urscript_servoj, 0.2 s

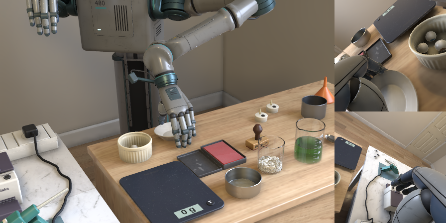R joints 152 26 57 98 103 67 -160, 517 0 334, 0 0 -100, 93 37 0, 93, tips 15 -10 122, 21 103 119, 4 105 123, -13 105 119, -28 101 98. L joints 126 70 38 130 -103 -90 136, 467 284 16, 0 -4 -100, -74 -67 3, 93, tips 15 17 119, 22 -102 119, 4 -101 123, -13 -98 120, -28 -97 101. Torso joints 669. Camera 1627 625 680, -86 -26 -44, -27 96 -4
servoj([2.6607, 0.4557, 0.9884, 1.7060, 1.7897, 1.1712, -2.7868]) # right
rq_move(0) # right
set_thumb([0.015, -0.010, 0.122]) # right
set_index([0.021, 0.103, 0.119]) # right
set_middle([0.004, 0.105, 0.123]) # right
set_ring([-0.013, 0.105, 0.119]) # right
set_little([-0.028, 0.101, 0.098]) # right
servoj([2.2043, 1.2302, 0.6565, 2.2773, -1.7890, -1.5771, 2.3686]) # left
rq_move(0) # left
set_thumb([0.015, 0.017, 0.119]) # left
set_index([0.022, -0.102, 0.119]) # left
set_middle([0.004, -0.101, 0.123]) # left
set_ring([-0.013, -0.098, 0.120]) # left
set_little([-0.028, -0.097, 0.101]) # left
set_torso([0.669])

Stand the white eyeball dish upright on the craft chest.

servoj([2.2049, 1.2310, 0.6569, 2.2768, -1.7872, -1.5754, 2.3653]) # left
set_thumb([0.014, 0.020, 0.117]) # left
set_index([0.022, -0.104, 0.118]) # left
set_middle([0.004, -0.104, 0.123]) # left
set_ring([-0.013, -0.101, 0.121]) # left
set_little([-0.028, -0.099, 0.100]) # left
